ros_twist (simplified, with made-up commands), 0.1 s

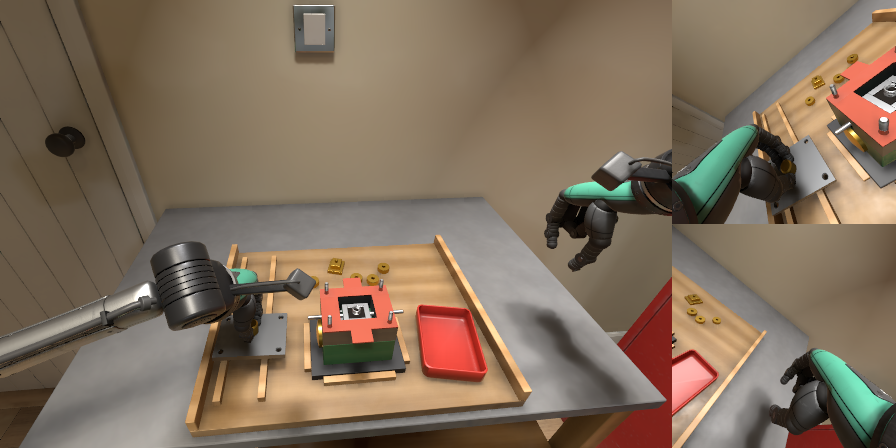R 491 -370 184, 0 1 -100, 100 1 0, 19, tips 15 23 124, 16 71 125, 6 43 74, -10 40 66, -21 39 59. L 484 92 67, 0 0 -100, -100 -1 0, 10, tips 15 -34 124, 25 -61 126, 6 -57 124, -10 -43 56, -22 -41 51. Base. Camera 152 -7 483, 82 -8 -57, -9 -100 1

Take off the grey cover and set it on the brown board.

right_twist: {linear: {x: 0.000, y: 0.000, z: 0.000}, angular: {x: 0.00, y: 0.00, z: 0.00}}
right_gripper: {position: 0.019}
right_thumb: {thumb_x: 0.000, thumb_y: 0.000, thumb_z: 0.000}
right_index: {index_x: 0.000, index_y: 0.000, index_z: 0.000}
right_middle: {middle_x: 0.000, middle_y: 0.000, middle_z: 0.000}
right_ring: {ring_x: 0.000, ring_y: 0.000, ring_z: 0.000}
right_little: {little_x: 0.000, little_y: 0.000, little_z: 0.000}
left_twist: {linear: {x: 0.001, y: 0.002, z: -0.034}, angular: {x: 0.00, y: 0.00, z: 0.00}}
left_gripper: {position: 0.000}
left_thumb: {thumb_x: 0.000, thumb_y: 0.000, thumb_z: 0.000}
left_index: {index_x: 0.000, index_y: 0.000, index_z: 0.000}
left_middle: {middle_x: 0.000, middle_y: 0.000, middle_z: 0.000}
left_ring: {ring_x: 0.000, ring_y: 0.000, ring_z: 0.000}
left_little: {little_x: 0.000, little_y: 0.000, little_z: 0.000}
cmd_vel: {linear: {x: 0.000, y: 0.000}, angular: {z: 0.00}}
